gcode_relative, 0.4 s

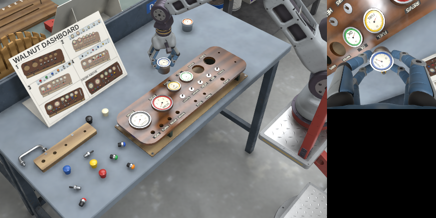R 836 232 132, 0 0 -100, 51 86 0, 42, tips 19 -28 146, 18 30 146, -18 29 146, -18 -28 146. Base. Camera 1 1103 1184, 46 -48 -74, -72 -69 0

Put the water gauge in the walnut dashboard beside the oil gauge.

G91 G1 X-29.0 Y-41.3 Z14.4 A-0.1 B-0.1 C-33.3 S27.1
